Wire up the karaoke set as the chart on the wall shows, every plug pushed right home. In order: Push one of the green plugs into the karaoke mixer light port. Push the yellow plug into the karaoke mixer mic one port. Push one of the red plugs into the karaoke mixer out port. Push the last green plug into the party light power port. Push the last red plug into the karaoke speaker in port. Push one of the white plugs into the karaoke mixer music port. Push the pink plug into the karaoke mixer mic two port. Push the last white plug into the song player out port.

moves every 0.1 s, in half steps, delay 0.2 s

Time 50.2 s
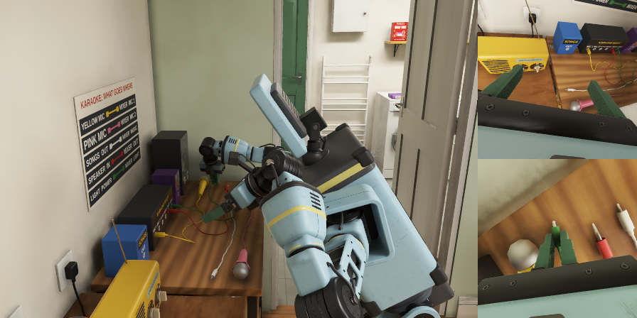C517 R468678727514593535593500464012e534633686 L483606488429559538541491591110e539621409

R494466481500462500500e528480516
R494470475500462500500e523490512
R490474470500462500500
R488478469500462500500
R487482468502464501500
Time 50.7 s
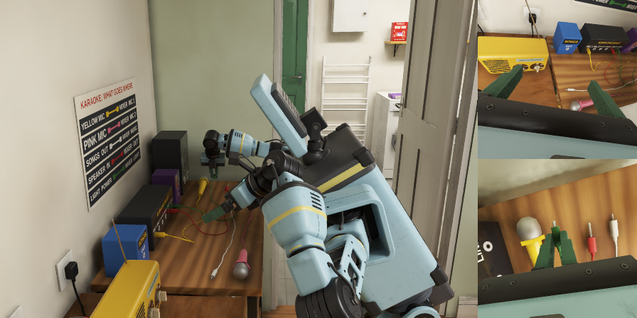C517 R466668721501593538600500497012e540630689 L483605488429559538541491591110e539621409

R485484466502464501500
R484486465500462500500
R484490465500462500500
R484492465500464500500
R484492465500464500500
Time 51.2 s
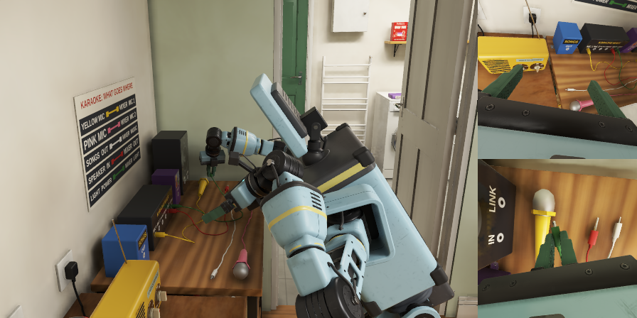C517 R462664712488592536595500532012e544629691 L483606488429559538541491591110e539621409

R482494464500462500500
R482498464500462500500
R481498466500464500500
R481498466500464500500
R479500464502462501500e500498500
